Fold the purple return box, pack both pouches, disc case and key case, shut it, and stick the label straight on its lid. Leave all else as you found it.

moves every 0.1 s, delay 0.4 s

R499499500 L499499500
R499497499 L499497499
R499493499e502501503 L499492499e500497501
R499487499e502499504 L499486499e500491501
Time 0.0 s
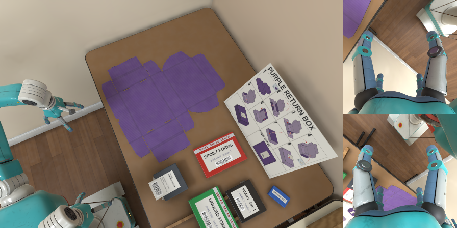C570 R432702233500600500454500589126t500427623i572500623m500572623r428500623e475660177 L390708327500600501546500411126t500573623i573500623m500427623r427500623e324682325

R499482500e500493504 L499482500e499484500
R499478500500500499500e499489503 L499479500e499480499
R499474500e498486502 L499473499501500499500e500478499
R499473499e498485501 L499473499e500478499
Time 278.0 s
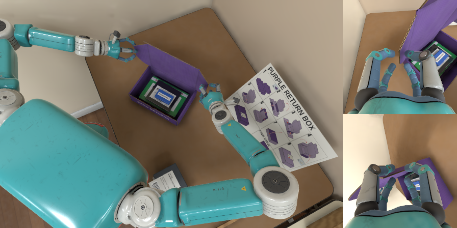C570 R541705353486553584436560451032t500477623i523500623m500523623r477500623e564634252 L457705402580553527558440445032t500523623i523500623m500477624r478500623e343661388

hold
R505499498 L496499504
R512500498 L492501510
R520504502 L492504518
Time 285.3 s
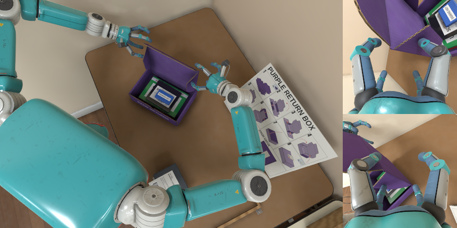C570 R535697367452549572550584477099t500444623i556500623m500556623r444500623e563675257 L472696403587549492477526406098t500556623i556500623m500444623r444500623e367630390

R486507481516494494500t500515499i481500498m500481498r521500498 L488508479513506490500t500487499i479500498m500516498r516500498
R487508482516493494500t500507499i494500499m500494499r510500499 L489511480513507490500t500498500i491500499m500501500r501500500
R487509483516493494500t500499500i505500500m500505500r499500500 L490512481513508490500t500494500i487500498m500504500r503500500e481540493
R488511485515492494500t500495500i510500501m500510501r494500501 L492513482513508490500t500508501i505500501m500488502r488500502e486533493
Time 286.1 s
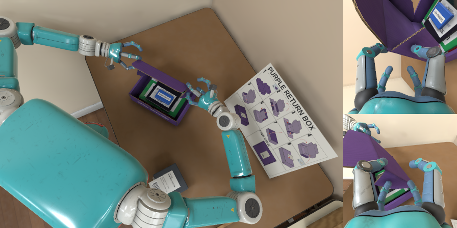C570 R525702353446527580562577516065t500458623i536500622m500536622r462500622e560691239 L465701388596527490476558422058t500539623i538500623m500467622r467500622e346661389

R494508494507494495500r487500500 L498509491508507497500i505500500m500496500r496500500e505500502
R498502498t500497500r490500500 Lt500487499i487500499m500514499r514500499e503500501
Lt500502500i502500500m500498500r498500500
L500499499i504500500r495500500
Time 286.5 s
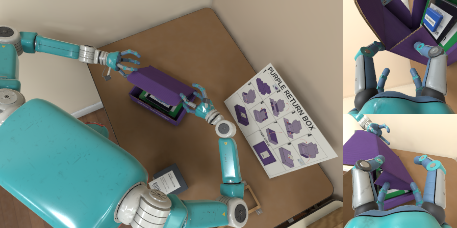C570 R521707347437517576566564540082t500451623i547500623m500547624r455500623e552704235 L462707381597517482475575439080t500547623i546500624m500454624r454500624e343669387

Rr500500499 Lt500491499i489500499m500508499r508500499
Rr502500500 L500498500t500504500i503500500m500496500r495500500
R499500499501499499500r503500500 L500499499502501500500
R497504496504496495500r504500501 L499505496506504499500t500499500i498500500m500499500r499500500
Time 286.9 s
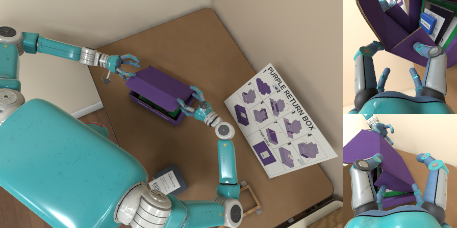C570 R519710346434516574567558547092t500447623i552500623m500552623r442500623e550706235 L461709379596516477474580446074t500545623i546500624m500457624r458500623e345669388

R495507494506494493500r504500501 L498509493509506498500t500503500i503500500m500496500r496500500e507497503
R494509494507493492500r505500501 L497510492510507498500e509494504
R493508495507493491500r502500501 L498509492512507499500e509492504
R494506495506493488500t500504500i493500500m500493500r508500501 L499506493514507501500m500498499r498500499e509489504
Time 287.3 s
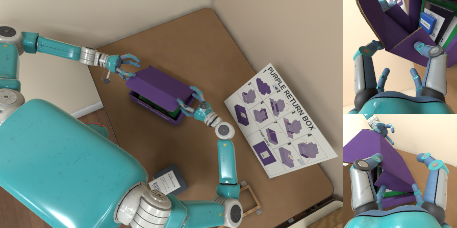C570 R519710346434516573566557548092t500447623i552500623m500553623r442500622e550706235 L461709379596516476473581447083t500549623i549500624m500453624r452500624e345668388

R495504496506493485500t500509500i486500500m500487500r515500501 L499503494516507502500t500498499i500500499m500500499r500500499e509485504
R495503496506493484500t500514499i479500498m500480498r522500499 L499503493517506502500t500492500i493500500m500508500r508500500e509483504
R495503496506493484500t500516498i480500496m500480496r523500497 L500503493517506503500t500485499i483500499m500517499r518500499e511482504
R495503497506494484500i488500498m500487498 L500502494517507503500t500478497i472500495m500528495r528500495e509483503
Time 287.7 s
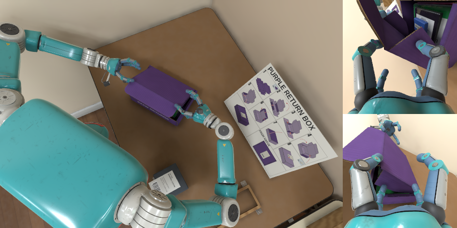C570 R516714343429518568567544559092t500447623i552500623m500553623r443500623e548709236 L460714376593518469471588463088t500551623i551500624m500450624r449500624e348666389

R495502497506494484500t500505499i498500499m500497499r510500498 L500502495517507503500t500482497i472500494m500524494r525500494e508485502
R494502497506494484500t500497501i506500502m500506502r501500500 L500503495517506502500t500487498i482500496m500513497r512500497e509486502
R494503496506494485500t500494501i510500502m500510502r495500501 L500504493517506502500t500494499i492500498m500501500r501500500e506492501
R494504496507494485500t500490501i515500502m500515502r488500501 L500504493517505501500t500501501i502500501m500492503r491500503e504495501
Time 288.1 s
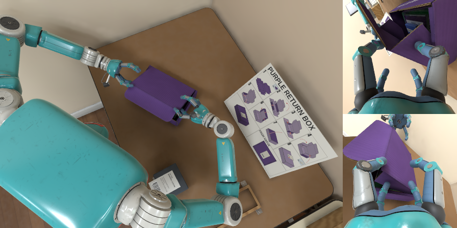C570 R515716341427528562568525569068t500456623i536500622m500537623r457500624e550706237 L459716373590528466466593485081t500548623i549500623m500453623r453500623e352658391

R494504496508495484500t500495501i508500501m500508501r492500501 L500503493517505500500t500504502i507500502m500487504r487500504e502499500
R494504496508495485500t500495500i506500500m500506500r494500500 L500504492517506501500t500512501i516500502m500481503r481500503
R496501497506496488500t500498500i503500500m500503500 L501500494514504501500t500506501i511500502m500489502r490500502
R499498499501500496500t500497500r498500500 L501497499504500500500t500509500i511500500m500490500r490500500
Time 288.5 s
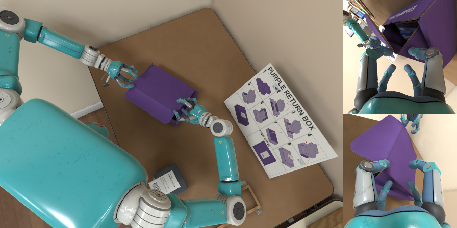C570 R512718340430541558564500577059t500462622i534500622m500535622r465500622e552703237 L459718370584542466462591516042t500532621i528500621m500477619r477500619e355652392

R503492502497503504500t500497500i502500500m500502500r498500500 L501491504494497500500t500504500i505500500r495500500
R505488504494505510500 L500488507488495500500t500504500i505500500m500495500r495500500
R506488504493506512500t500498500i502500500m500502500 L501487507486494500500r497500500
R505490503495505510500m500501500 L500490506489495500500m500498500
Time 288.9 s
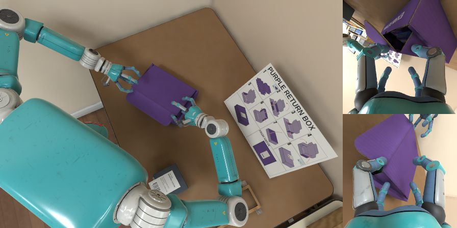C570 R510720338435549558555478580075t500456623i544500623m500544623r456500623e553701236 L459720368582550471463584540067t500541623i539500623m500461623r460500623e356651392

R503493502497503506500t500499501 L500493503493497500500
R501496501498501503500 L500496501m500499500r499500500
Rt500501500 L500498500
hold
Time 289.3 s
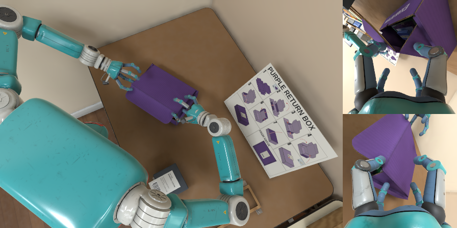C570 R512716340434546559562491578079t500453623i545500623m500546623r454500623e554700237 L459716370583546470460588525078t500546623i545500623m500455623r455500623e356649392

R499498499
R501497498t500501500 L498497500
R508493494 L492493504
R514487487500501500500t500495500i506500500m500506500r493500500 L485488510499499500500t500506500i506500500m500494500r494500500
